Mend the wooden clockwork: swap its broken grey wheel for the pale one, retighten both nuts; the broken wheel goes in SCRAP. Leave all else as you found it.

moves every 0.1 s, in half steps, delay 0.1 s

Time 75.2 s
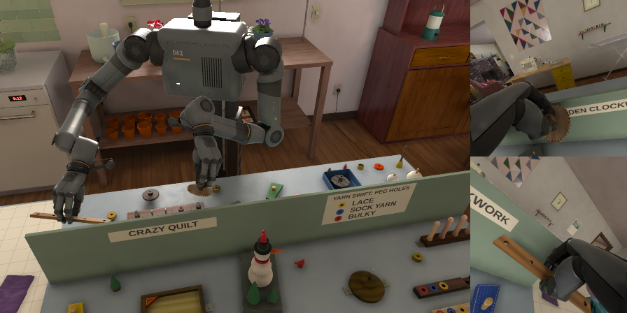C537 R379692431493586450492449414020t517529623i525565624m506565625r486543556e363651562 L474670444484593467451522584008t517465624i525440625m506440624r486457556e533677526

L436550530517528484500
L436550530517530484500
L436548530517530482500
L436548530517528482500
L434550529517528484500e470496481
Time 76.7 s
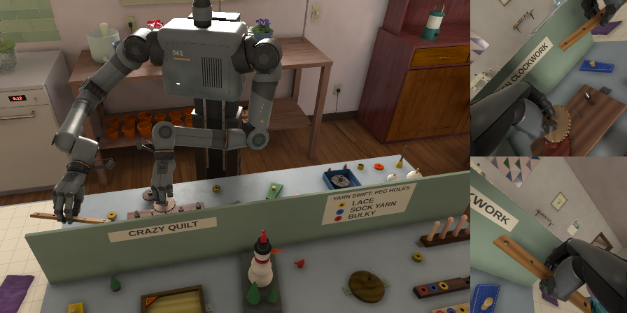C537 R379692431493586450492449414020t517529623i525565624m506565625r486543556e363652562 L442703460505600500500500600009t517465624i525440624m506440624r486457556e520676520

hold
L502500501
L502506501
L501510502
L499510502
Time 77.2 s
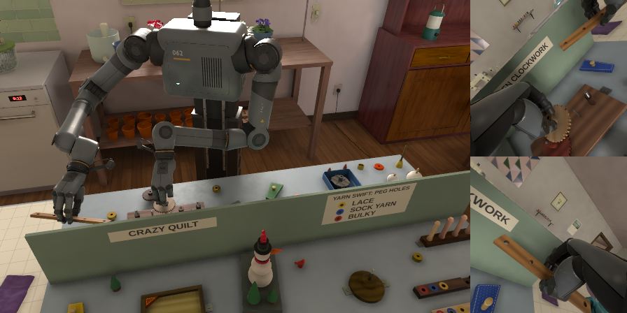C537 R379692431493586450492449414020t517529623i525565624m506565625r486543556e363651562 L442703460505600500500500600009t517465624i525440624m506440625r486457556e520676520

L500508500
L500508500
L500510500
L500510500
L500508500
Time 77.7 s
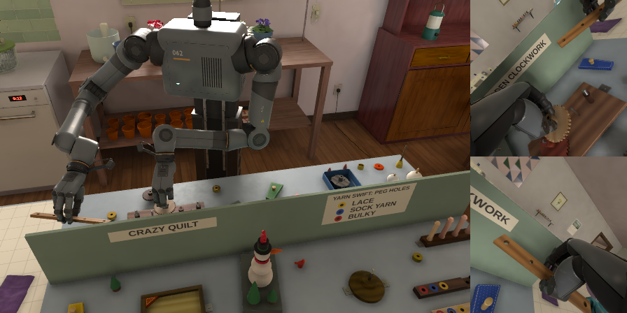C537 R379692431493586450492449414020t517529623i525565624m506565625r486543556e363651562 L442706461505600500500500600009t517465624i525440624m506440625r486457556e520676521

hold
hold
hold
L500510500
L500522500500502500500
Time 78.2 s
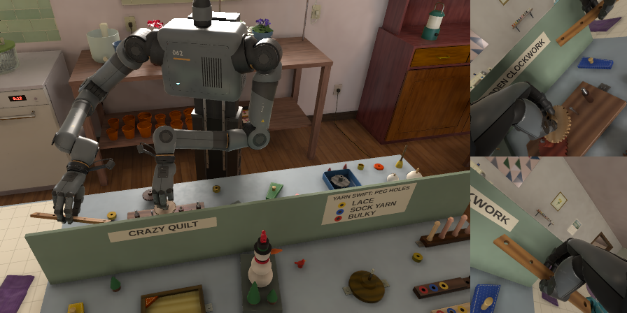C537 R379692431493586450492449414020t517529623i525565624m506565625r486543556e363652562 L442707461505600500500500600009t517465624i525440624m506440625r486457556e520676521

L501528498
L501530498
L501528498t501486496m500507497
L499526498t502483495i499508498
L499520498t502481493m500508496
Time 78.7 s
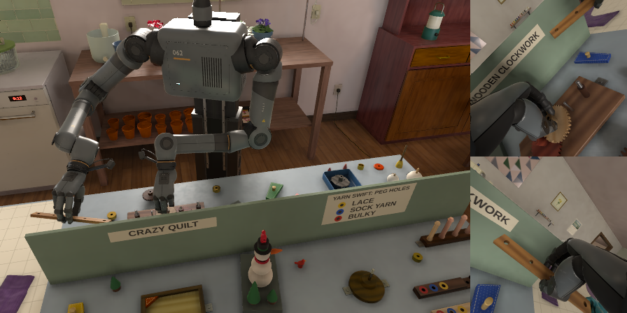C537 R379692431493586450492449414020t517529623i525565624m506565625r486543556e363652562 L442715461505600500501500600009t517466624i525441624m506441624r486457556e522676522

L501514498t502480493i499508497
L501508498
hold
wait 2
L499498498t501490497i500504499m500504498
Lt500501500i500501500m500501500
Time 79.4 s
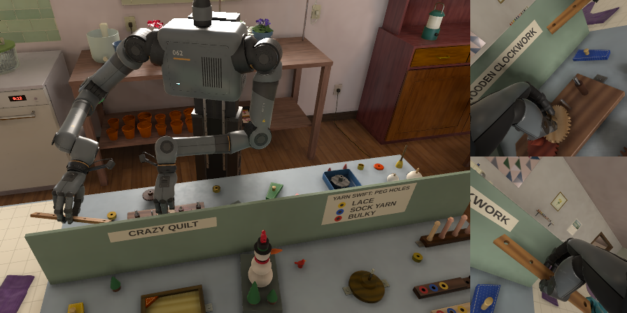C537 R379692431493586450492449414020t517529623i525565624m506565625r486543556e363652562 L442718461505600500501500600008t517466624i525441624m506441624r486457556e522676522

Li500499500m500499500
L501498498t500501500i500498500m500498500
L500496500t500501500i500497500m500497500
L500496500t500501500i500497500m500497500
L500486500t500508499i501491500m500492500r500501504
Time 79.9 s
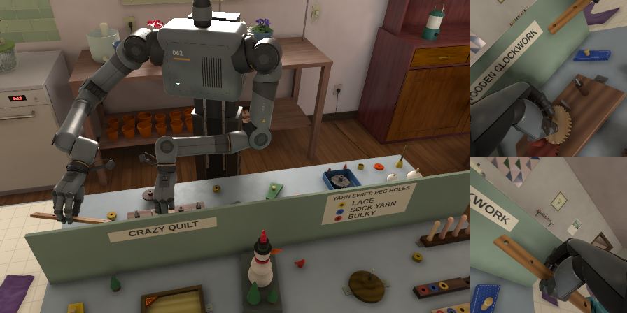C537 R379692431493586450492449414020t517529623i525565624m506565625r486543556e363652562 L442717461505600500501500600014t517470624i525439624m506439624r486457556e522676522

L502472501t501510499m500492500r500503506e500500492
L502452501t500507499r500503507
L498438506t500502500r500501505
L476452535501500502500t500499500r500500504
L455478566r500500503
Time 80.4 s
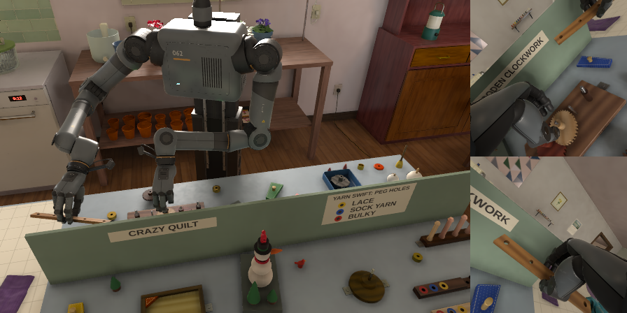C537 R379692431493586450492449414020t517529623i525565624m506565625r486543556e362652562 L442707461505600500501500600031t517478623i526430624m506430624r487460563e521676521

L446496581499498504500r500500502e474498511
L446508581499498504500e486494484
L453514572501500504500e486492469
L460514562501500504500e483492470
L470512548e484492475
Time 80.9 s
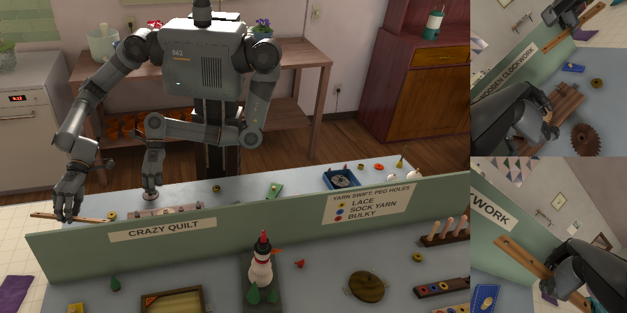C537 R379692431493586450492449414020t517529623i525565624m506565625r486543556e363651562 L428706481502600500500500600030t517477623i526430624m506430624r487460566e515675520

L479508531e488492476
L489504518e495494480
Le499496483
L499500502e502496484
Le502496484
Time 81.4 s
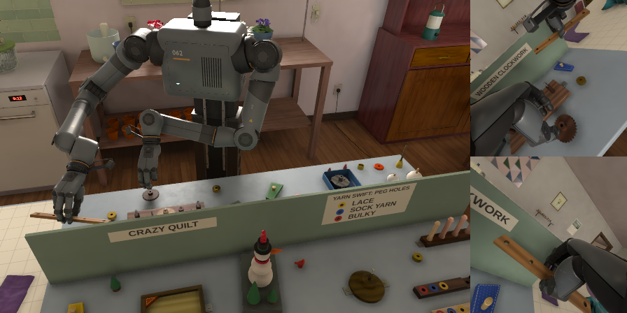C537 R379692431493586450492449414020t517529623i525565624m506565625r486543556e363652562 L423708488501600500500500600030t517477623i526430624m506430624r487460566e512673514

hold
hold
L500512500
L498528501
L498540501499500502500
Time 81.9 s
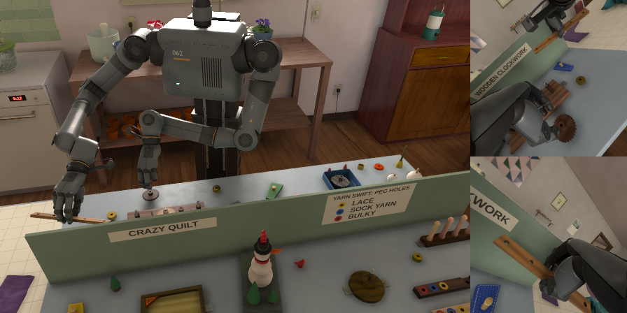C537 R379692431493586450492449414020t517529623i525565624m506565625r486543556e363652562 L423709488500600500500500600030t517477623i526430624m506430624r487460566e512673512

L498546501
L499542502
L499528502
L500514500
hold
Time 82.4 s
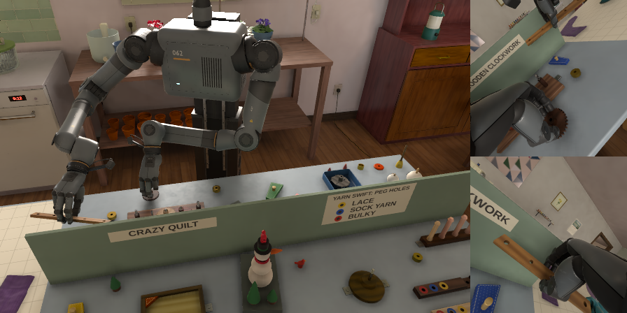C537 R379692431493586450492449414020t517529623i525565624m506565625r486543556e363652562 L423720489500600500500500600030t517477623i526430624m506430624r487460566e513674514

hold
hold
Lt500495500i500504500m500505500
hold
Lt500495500m500505500
Lt500496500i500504500m500505500
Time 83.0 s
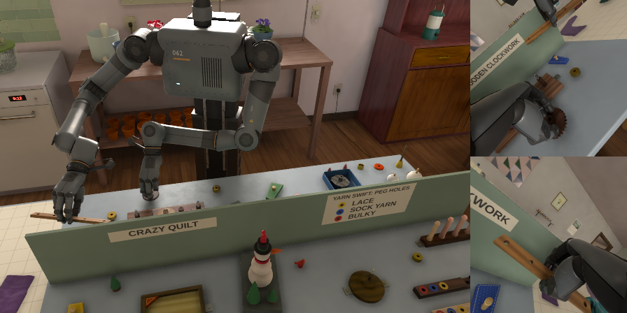C537 R379692431493586450492449414020t517529623i525565624m506565625r486543556e363652562 L423720489500600500500500600023t517473623i525433624m506434624r487460566e513674514

Lt500496500m500505500
Rt502520493 Lt500496500i500504500m500505500
Lt500496500i500504500m500505500
Lt500498500i500504500m500505500
Lt500501500i500504500m500500499
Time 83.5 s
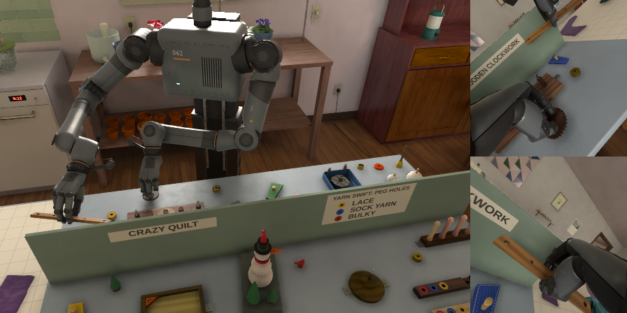C537 R379692431493586450492449414020t517529623i525565624m506565625r486543556e363652562 L423720489500600500500500600012t517469624i525439624m506440625r487460566e513674514

Li500504500m500499499
Li500504500
Lt500494499i500501500m500503500
Lt501488497i500502499m500506499r500500498
Lt501489498m500505499r500500497
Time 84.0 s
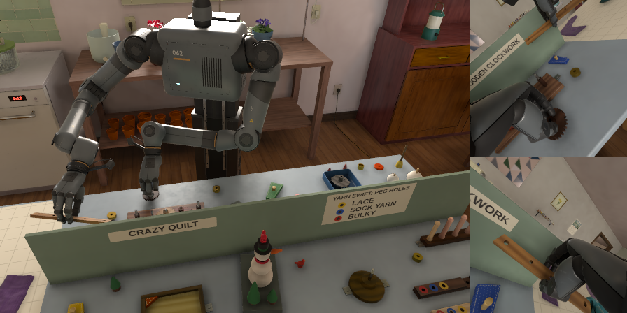C537 R379692431493586450492449414020t517529623i525565624m506565625r486543556e363652562 L423720489500600500500500600011t517469624i525442625m506440625r487460566e513674514

Lt501490497i500504498m500505498
Lt501489497i500506498m500506497r500500497
Lt501488496m500507497r500500497
hold
Lr500500497
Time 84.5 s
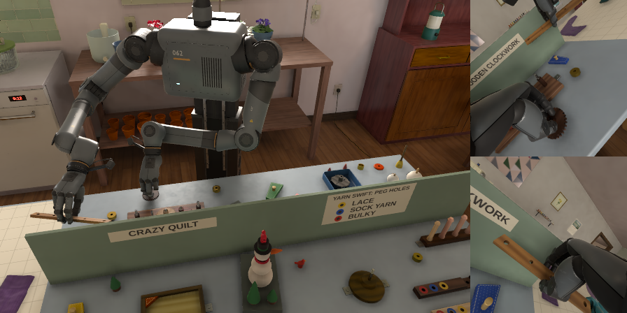C537 R379692431493586450492449414020t517529623i525565624m506565625r486543556e363652562 L423720489500600500500500600009t517467623i525441624m506441625r487460562e513674514

L500492500
L502476501
L505458491r500499498e500496485
L509444474
L513440452
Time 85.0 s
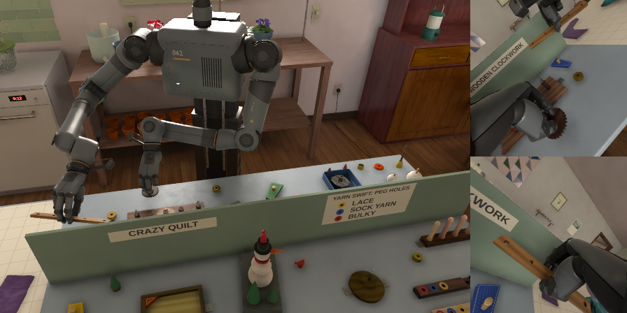C537 R379692431493586450492449414020t517529623i525565624m506565625r486543556e363652562 L423713487499600500500500600009t517467623i525441624m506441625r487459558e513673513

L517444432501502498500m500507497r500499499
L520450420
L523456417
L522468421e515486461
L519482424
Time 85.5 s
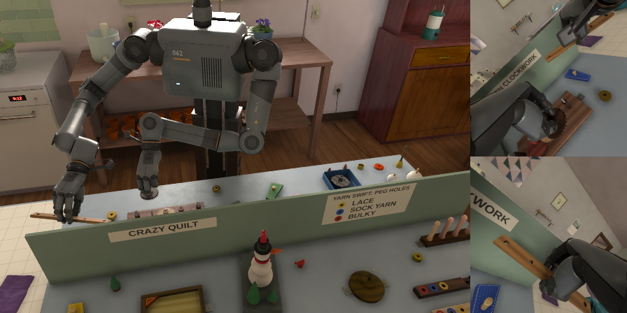C537 R379692431493586450492449414020t517529623i525565624m506565625r486543556e363652562 L428699467500600500501500600009t517467623i525441624m506441625r487458557e516671505

L514502444
L507520475
L501522496
L499512502
hold
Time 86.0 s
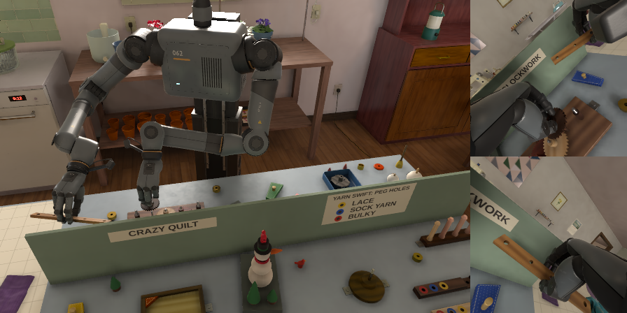C537 R379692431493586450492449414020t517529623i525565624m506565625r486543556e363652562 L431702458500600500501500600009t517467623i525441624m506441625r487458557e518669500

L500502500
hold
hold
hold
L499502502
L500506500t500489497m500507496r500499499
